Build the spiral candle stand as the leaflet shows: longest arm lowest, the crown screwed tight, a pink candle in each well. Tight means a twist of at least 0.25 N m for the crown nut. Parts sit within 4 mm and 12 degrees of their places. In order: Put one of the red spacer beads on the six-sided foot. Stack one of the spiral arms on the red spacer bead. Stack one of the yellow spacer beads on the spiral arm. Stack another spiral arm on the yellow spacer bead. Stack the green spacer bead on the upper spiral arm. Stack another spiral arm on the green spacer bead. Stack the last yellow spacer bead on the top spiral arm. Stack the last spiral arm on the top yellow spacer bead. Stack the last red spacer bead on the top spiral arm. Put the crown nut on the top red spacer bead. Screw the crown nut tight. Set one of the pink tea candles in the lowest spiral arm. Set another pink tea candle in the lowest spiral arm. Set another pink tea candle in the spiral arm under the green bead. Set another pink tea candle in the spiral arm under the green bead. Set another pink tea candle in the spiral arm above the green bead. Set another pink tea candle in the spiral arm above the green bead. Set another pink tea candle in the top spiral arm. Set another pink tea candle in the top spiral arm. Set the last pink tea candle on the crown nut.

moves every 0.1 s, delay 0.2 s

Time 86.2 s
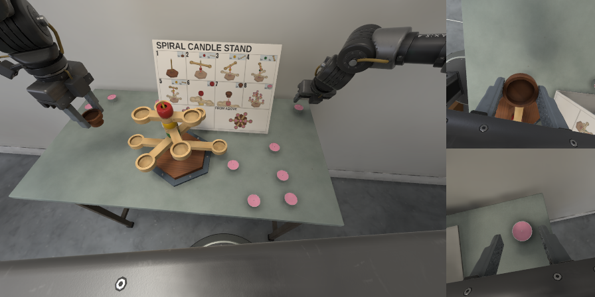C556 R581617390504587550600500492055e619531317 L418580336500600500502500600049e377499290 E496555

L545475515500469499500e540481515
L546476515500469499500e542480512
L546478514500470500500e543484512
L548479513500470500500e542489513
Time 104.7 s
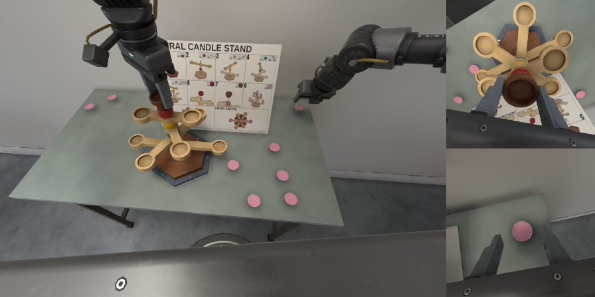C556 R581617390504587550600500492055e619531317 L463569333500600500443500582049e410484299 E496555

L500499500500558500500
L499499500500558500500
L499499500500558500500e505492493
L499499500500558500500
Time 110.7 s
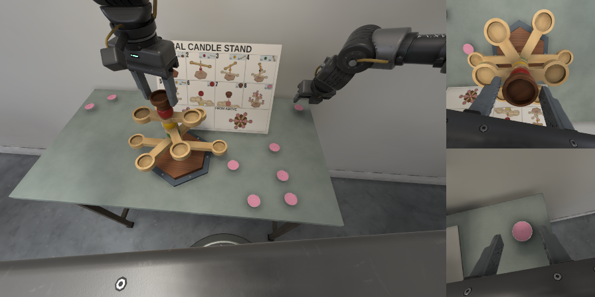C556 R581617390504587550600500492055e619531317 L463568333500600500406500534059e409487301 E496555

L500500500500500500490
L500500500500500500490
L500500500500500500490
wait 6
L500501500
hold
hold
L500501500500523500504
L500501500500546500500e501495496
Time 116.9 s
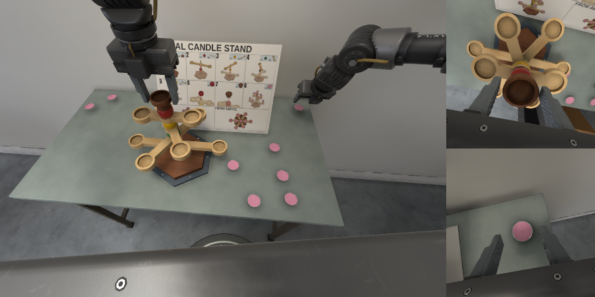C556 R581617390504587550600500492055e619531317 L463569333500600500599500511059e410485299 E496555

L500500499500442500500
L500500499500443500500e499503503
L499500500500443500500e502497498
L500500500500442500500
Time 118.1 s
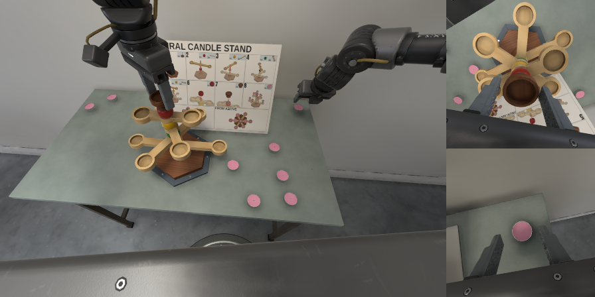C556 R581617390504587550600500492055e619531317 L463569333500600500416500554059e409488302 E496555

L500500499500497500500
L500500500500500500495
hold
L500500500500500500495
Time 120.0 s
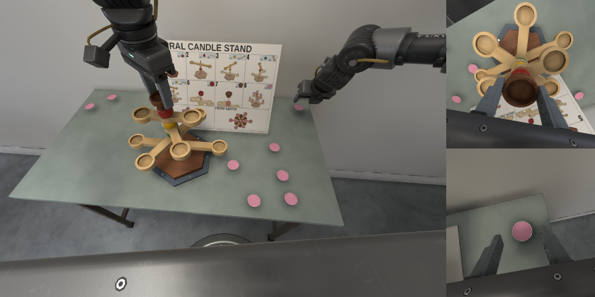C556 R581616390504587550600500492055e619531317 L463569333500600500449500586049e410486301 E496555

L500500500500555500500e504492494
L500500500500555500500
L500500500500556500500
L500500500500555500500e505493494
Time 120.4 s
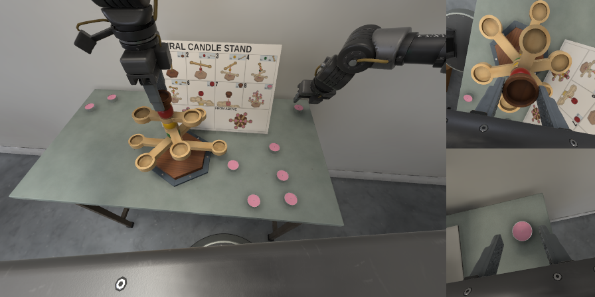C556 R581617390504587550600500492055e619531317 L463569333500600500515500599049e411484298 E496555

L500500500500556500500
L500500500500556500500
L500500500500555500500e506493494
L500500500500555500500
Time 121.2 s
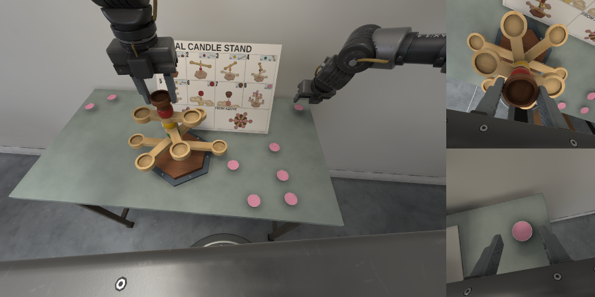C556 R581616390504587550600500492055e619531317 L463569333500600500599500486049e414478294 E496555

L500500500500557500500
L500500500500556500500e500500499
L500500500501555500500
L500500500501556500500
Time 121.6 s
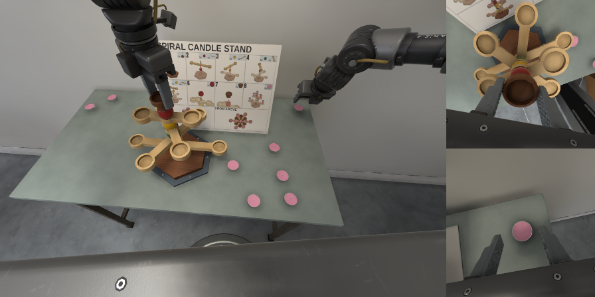C556 R581617390504587550600500492055e619532317 L463569333500600500560500420049e416477292 E496555

L500500500500556500500e499501501
L500500500500556500500
L500500500500557500500
L500500500500557500500e498501501
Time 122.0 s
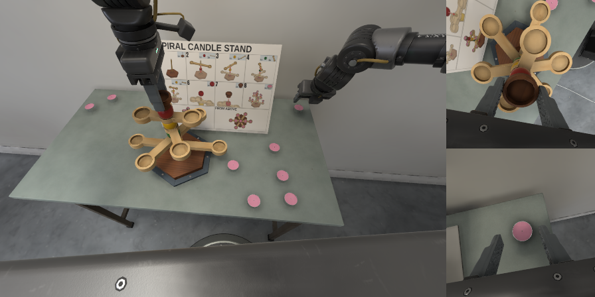C556 R581617390504587550600500492055e619531317 L463569333500600500487500401049e416477292 E496555

L500500500500556500500
L500501500500553499500
L500500500500535500500
hold
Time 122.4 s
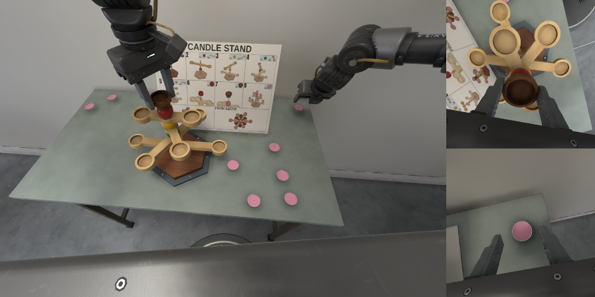C556 R581617390504587550600500492055e619531317 L463569333500600500421500439049e416476292 E496555

L500500500500504500500
hold
hold
L500500500500516500500
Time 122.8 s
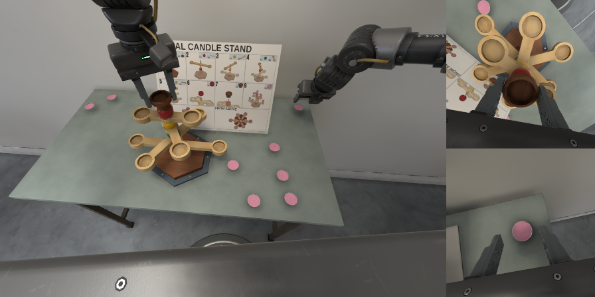C556 R581617390504587550600500492055e619531317 L463569333500600500410500456049e417476292 E496555

L500500500500529500500
L500500500500524500500
L500500500500510500504
hold
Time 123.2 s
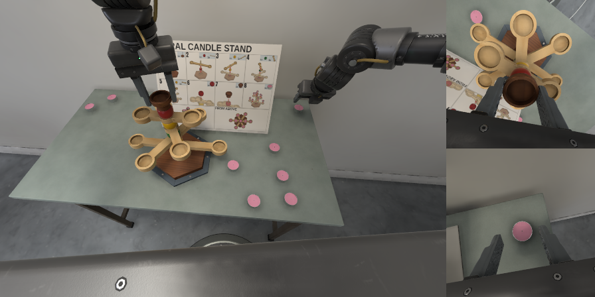C556 R581617390504587550600500492055e619531317 L463569333500600500402500480048e417475291 E496555

hold
hold
hold
L500500500500502500520
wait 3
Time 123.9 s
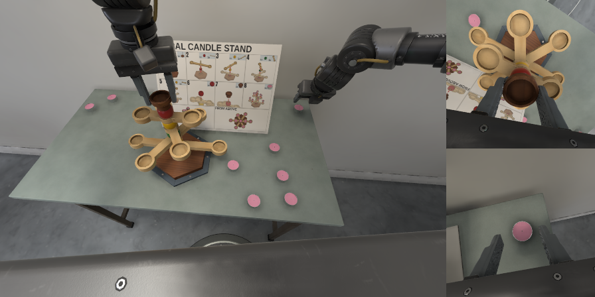C556 R581617390504587550600500492055e619531317 L463569333500600500402500482048e417475291 E496555

hold
hold
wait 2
R500505502
R500511504
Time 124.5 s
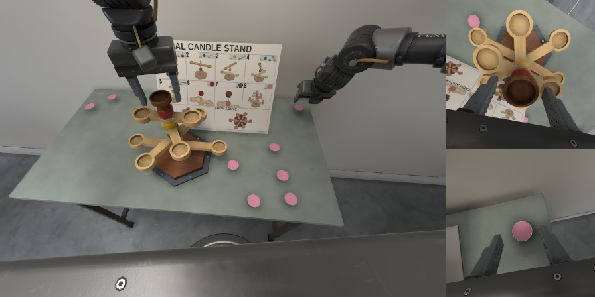C556 R581617390504587550600500492055e619531317 L463569333500600500401500483068e418475291 E496555

R501519507
R501523509
R500521508
R500515505
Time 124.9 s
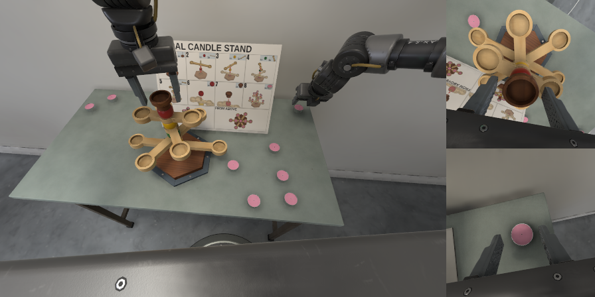C556 R581623393504587550600500492055e617536319 L463569333500600500401500483068e418475291 E496555

R500508502
hold
hold
R500499500500500500460
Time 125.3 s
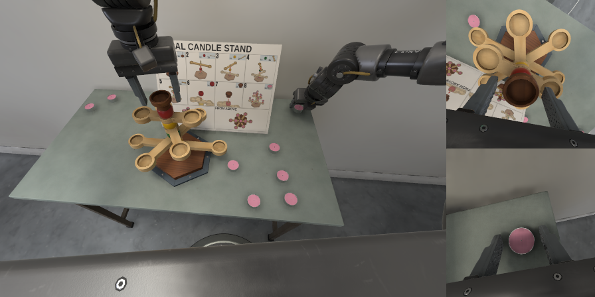C556 R581628394504587550600500492055e616539320 L463569333500600500401500483068e418475291 E496555

R500500500500500500460
R500500500500500500460
R500500500500500500460
R500499500500500500463
hold
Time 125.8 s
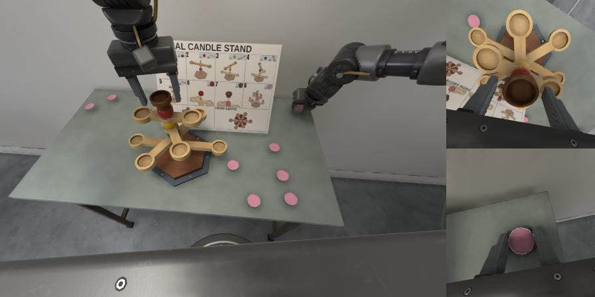C556 R581628394504587550600500492036e616539320 L463569333500600500401500483068e418475291 E496555

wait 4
R499493499 L499493500
R497485496500499500500e501489498 L499484500500498500500
R492477488500493500500e506482493 L497473500499492500500
R486473480500487500500 L495465501498486499500
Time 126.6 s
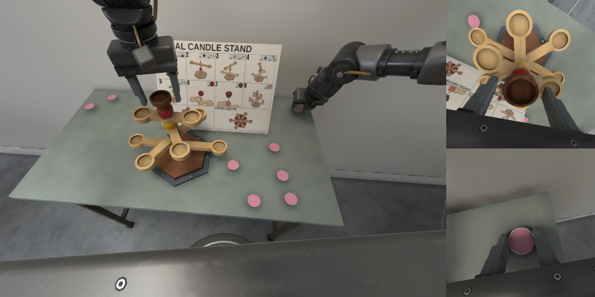C556 R581626394504587550600500492036e617537319 L463567333500600500401500483068e417474289 E496555

R478472471500479500500 L487460505497478499500
R472473464500473500500 L479460510496473498497
R466476460499470500500 L469471515495470498500
R462479459499469500500 L461483519496470497500
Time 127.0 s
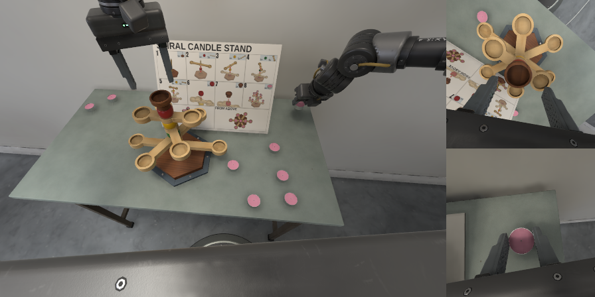C556 R574615385493586550599500514036e623529313 L459553335502600497408500460068e416471284 E496555

R459481459499469500500 L456497522496470497500
R458484459500469500500e504489493 L455507523496470497500
R456485461500469500500 L457515523497470497500
R455487462499469500500 L459519522498470496500e467525515
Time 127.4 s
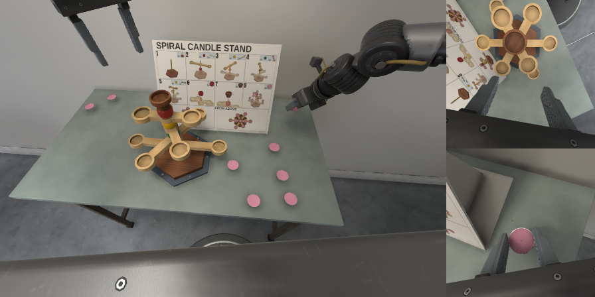C556 R559607368474587542584499554036e627525308 L443547342509599493433500426065e409474286 E496555

R453487464499469501500 L460522521498470496500
R450488466499469501500 L460524522498470495497
R448490469499469500500e474490517 L461525522499470495500e464531511
R448492472500469500500e468490521 L462526521500470496500e463533508
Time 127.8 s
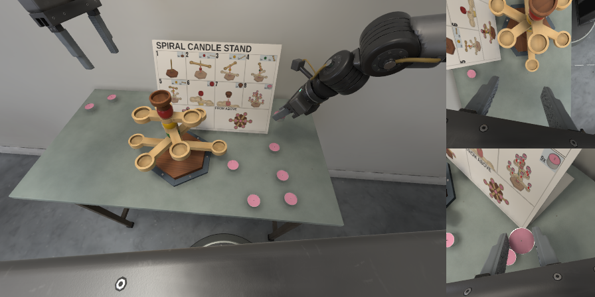C556 R541601353458587527554500584036e622521311 L426555351518598494471500404065e396484291 E496555

R446494477500469501500e462492522 L462528521501470496500
R447497480499470501500 L462528521501470495500
R453500485500474500500 L463528522502470495500
R461503489500478500500 L463529522502470496500
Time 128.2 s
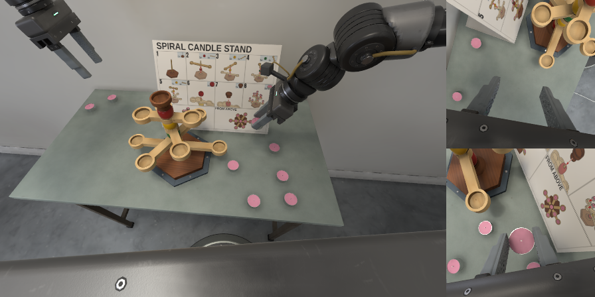C556 R517598341451587504508500600036e607518320 L409567361526596505519500402062e382498294 E496555

R473507492500484500500 L463530521502470496500
R484507495500490501500 L464530522503470496497
R493504497500495501500 L464531522504470496500
L464531521504470497500
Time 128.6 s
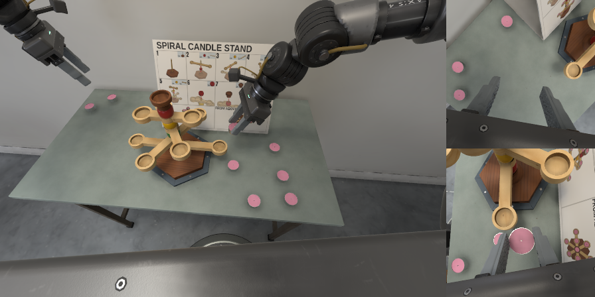C556 R504600338451587492484500599036e596519326 L394580370527594519558499419062e372510293 E496555

L463531521505470497500
L464532522505470498500
L464532522505470498500
L465533521505470499500
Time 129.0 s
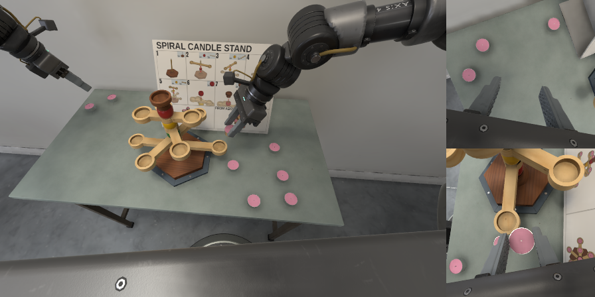C556 R504601338451587491482500598036e595520326 L378593379520592534587500450059e365522293 E496555

L464534521506470499497
L466533520506471500500
L470531518505473500500
L477527516505477500500
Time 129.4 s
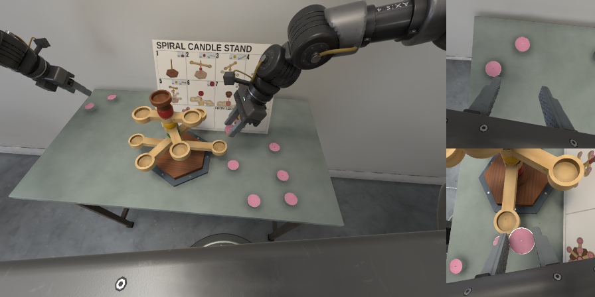C556 R504601338451587491482500598036e595520326 L365605387507589544599500486058e364533295 E496555

L486521512504484501500
L493514507502490501500
L498507504501495501500
L500502502501498500500
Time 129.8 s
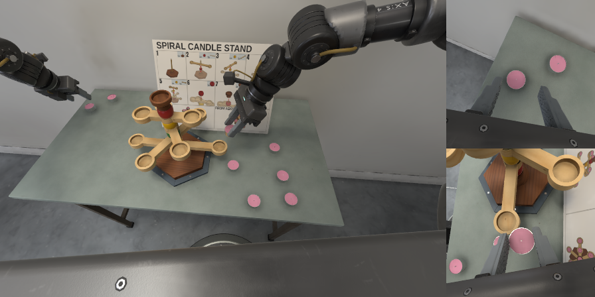C556 R504601337451587491482500598036e595519326 L356616392493587549599500515056e366540298 E496555

hold
hold
hold
hold
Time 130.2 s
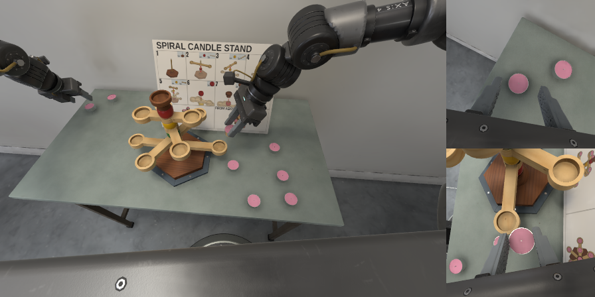C556 R504601338451587491482500598036e595520326 L356617393491587549598500518056e366541298 E496555

hold
L501499500
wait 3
R496502496
R492504492
R487506488
R483507485 L500501500
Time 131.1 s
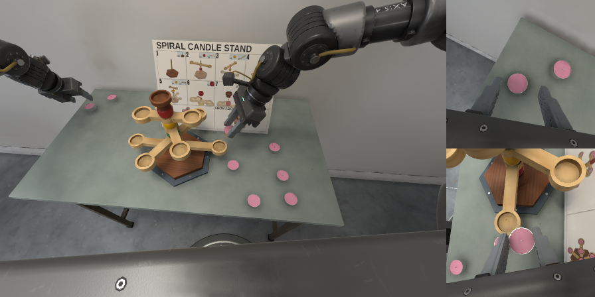C556 R502602336451587491482500598036e594520327 L356617393491587549598500518056e366541299 E496555

R482509483 L500505502
R485511486 L499511504
R491511492 L498518506
R497509497 L498522507
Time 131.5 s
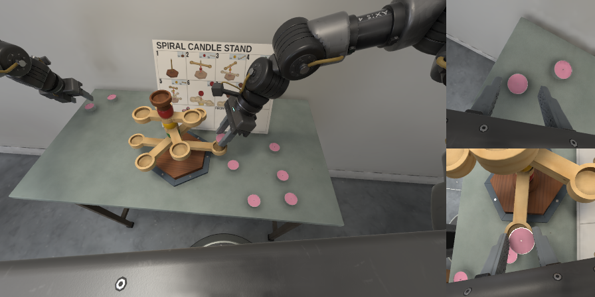C556 R495606330451587491482500598036e588522329 L356620394491587549598500518056e367542300 E496555

R500508499 L498520506
R501507500e498502501 L499514505
R500504500 L499507502
R500501500 L500503501
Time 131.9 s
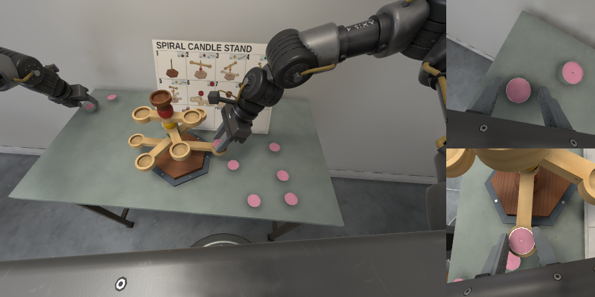C556 R495609329451587491482500598036e587525330 L355627396491587549598500518056e370548303 E496555

hold
R501500500500500500520 L500499500500500501460
L500499500500500501460
L500499500500500500460
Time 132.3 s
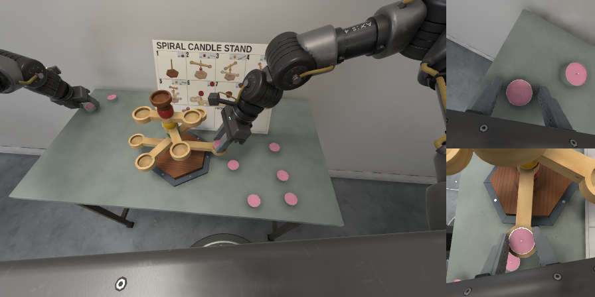C556 R495609329451587491482500598036e586524330 L355628396491587549598500518056e370548303 E496555

L500500500500500500460
L500500500500500500490
L500500500500500500490
L500500500500500500490
hold
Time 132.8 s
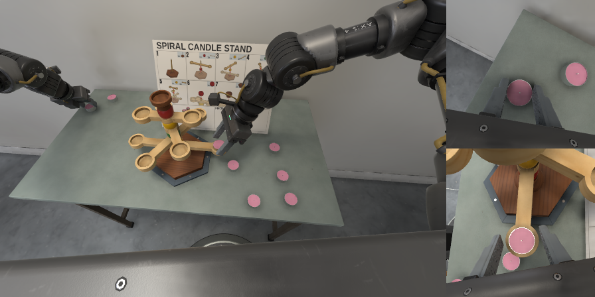C556 R495609329451587491482500598056e586524330 L355627396491587549598500518036e370548303 E496555

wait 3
R502495500 L501493499
R506489501 L503485498500501500500
R515481503500498500500 L508475494500506500500
R525478504500495500500 L515469488500512500500
R537480508500491500500 L524466479500520499500
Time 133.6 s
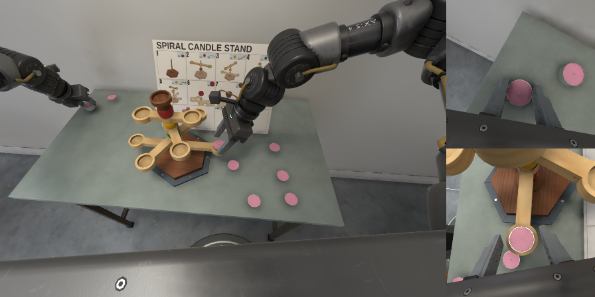C556 R496606329451587491482500598056e590522328 L356624396491587549599500516036e368544301 E496555

R545486511500488500500 L533467472500526499500
R550495513500487500500e533493483 L539472467499529500500
R551502513500486500500e528497485 L543476465499530500500
R551509513500486500500 L544481463499530499500
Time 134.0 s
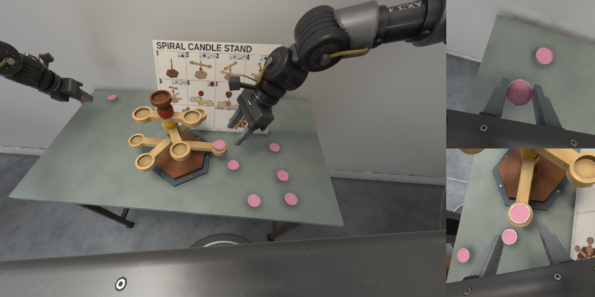C556 R512599333452587485469500595056e603518322 L366611387506586550599501487036e359535290 E496555

R550514513500486499500 L545483462499531499500e488488478
R549519512500486499500 L546486461499531499500e491488481
R545522511500487500500 L545488460499531499500
R538525508500489500500 L545490460499531499500
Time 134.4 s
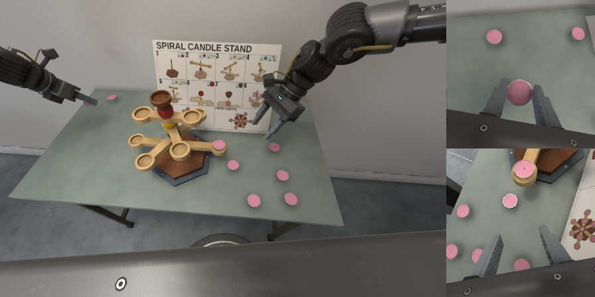C556 R533604339456587476451500587056e612520318 L384603372526587543585501447036e354530281 E496555

R529526505500490499500 L546491459499531499500
R516522501500492499500e498513506 L546495460499530500500
R506517499500495499500e498514506 L544498461500529499500
L540502466499526499500
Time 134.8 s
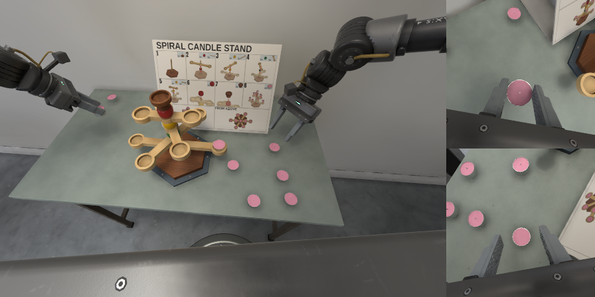C556 R547613341461587469438500578056e613524319 L402598355541587528556501417036e353528277 E496555

R500503500 L533504473499522499500
R499500500 L524506482499516500500
L515507490500510500500
L507505495500505500500
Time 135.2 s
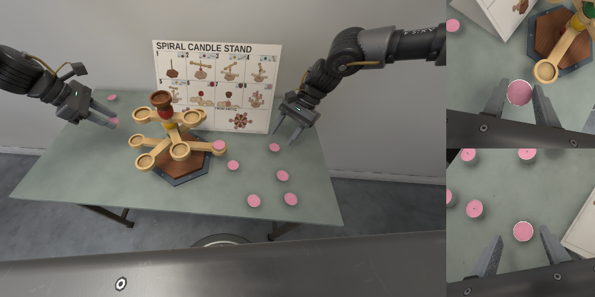C556 R548617341462587468435500576056e613526320 L418600343548587512524500403036e354527280 E496555

hold
hold
hold
hold
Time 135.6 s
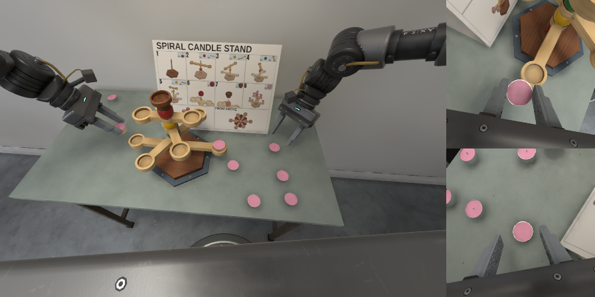C556 R548617341462587468436500576056e613526320 L420601341549587509518500402036e355527281 E496555

L504502499
L510503496
L517505493
R500501500 L521507491
R499505499 L521509492e504501507
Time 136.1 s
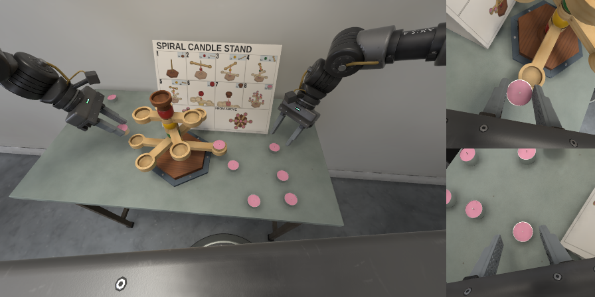C556 R548617341462587468436500576056e613526320 L424602340549587509518500402036e356528282 E496555

R497511498 L518509493e505500507
R495518496 L511509496
R494522495 L504509498
R494521495 L500509500
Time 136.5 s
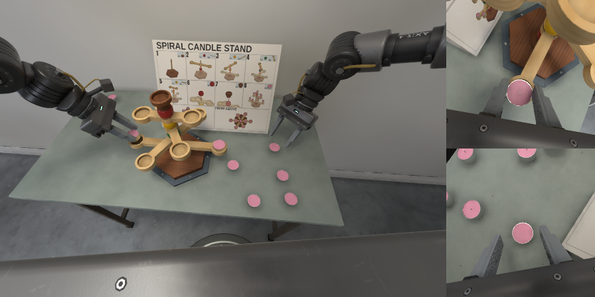C556 R546622340462587468436500576056e612529321 L431606337549587509518500402036e357528285 E496555

R495516497 L499508500
R498508498 L500504500
hold
hold
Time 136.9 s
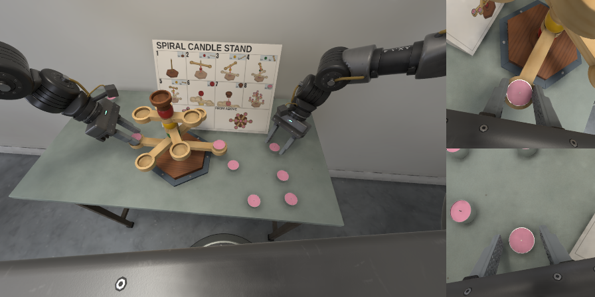C556 R545627339462587468436500576056e611533322 L431609337549587509518500402036e357530285 E496555

R500500500500500500460 L500500500500500500520
R500500500500500500460
R500500500500500500460
R500500500500500500460
R500500500500500500463
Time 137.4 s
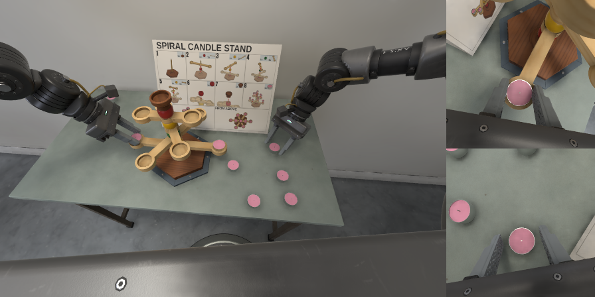C556 R545627339462587468436500576042e611533322 L431609337549587509518500402049e357530285 E496555

hold
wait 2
R499493500 L497494500
R498484500 L493488501500499500500
R492472501500503500500 L485481507500495499500
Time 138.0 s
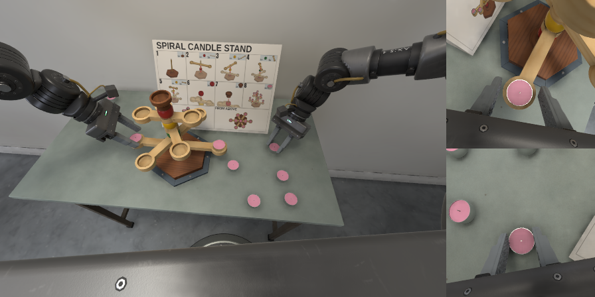C556 R545627339462587468436500576036e611533322 L431608337549587509518500402056e357530285 E496555

R485463502500506500500 L477479515501490498500
R474457505500509500500 L468481526501484496500
R465457507500512500500 L463487536501479496500
R457459508500513500500 L460495543502476496500
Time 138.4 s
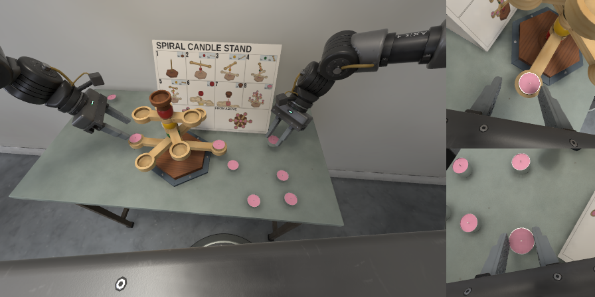C556 R539613340460587471442500581036e611526321 L422600343550585516531500405056e354529280 E496555

R453464509500513500500e479483506 L461501545503475496500
R450468509500513501500e473485508 L461505546503475496500
R448471510500513501500 L462507547503475496500
R446474511500513501500 L462509548504474497500e503507508
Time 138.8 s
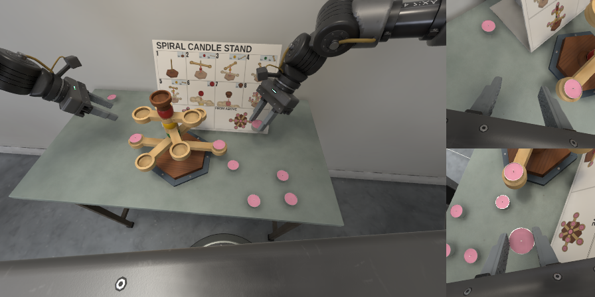C556 R520598344456587479458500591036e603519323 L406600361546581535561500421056e352532278 E496555

R446479511500513500500 L463511548505474497500
R450487510500512500500 L464513547505475498500
R456494510500510501500 L464515547505475498500
R468502509500507501500 L466517547505475498500
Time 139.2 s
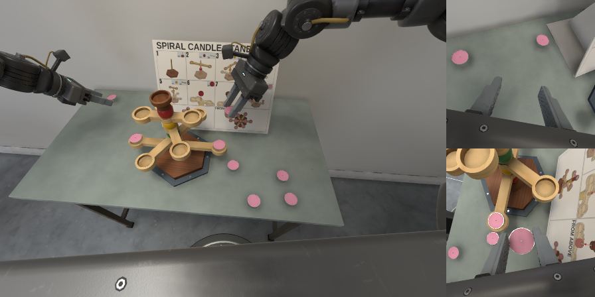C556 R498589348453587487475501597036e587516327 L391604380534577554585500447056e354536283 E496555

R480506506501505501500 L468518546505475499500
R492505503 L474519540505478500500
R498502501 L480518532504482500500
L488515522503487500500
